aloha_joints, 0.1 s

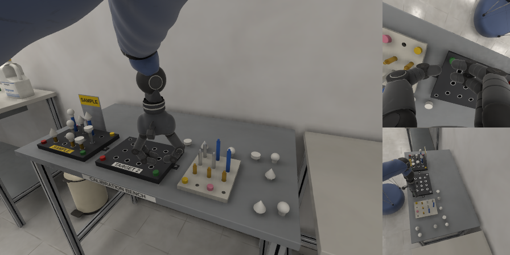R joints -26 115 23 129 -70 13 33, 541 -479 74, 2 1 -100, -33 94 1, 19, tips 0 -22 159, 15 19 160, -15 20 160. Torso joints 604. Base. Camera 101 -799 462, 81 38 -45, 42 -91 -2
[-0.462, 2.007, 0.397, 2.249, -1.225, 0.226, 0.568, 0.12, 0.000, -0.022, 0.159, 0.015, 0.019, 0.160, -0.015, 0.020, 0.160, 0.604, 0.000, 0.000, 0.000]

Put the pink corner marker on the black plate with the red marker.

[-0.396, 1.940, 0.337, 2.174, -1.299, 0.220, 0.457, 0.13, 0.000, -0.021, 0.159, 0.015, 0.020, 0.160, -0.015, 0.019, 0.160, 0.604, 0.000, 0.000, 0.000]
